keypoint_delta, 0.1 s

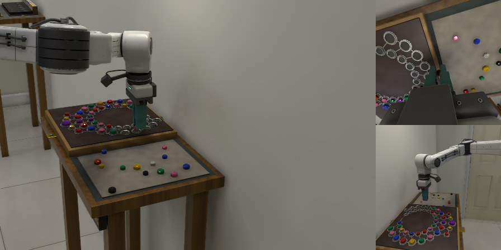R -117 534 1227, 1 100 0, 39 0 -92, 12. Base. Camera 600, 1 40 92, 100 -4 0

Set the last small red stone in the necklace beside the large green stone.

R462501534503501488495501510 B500500500
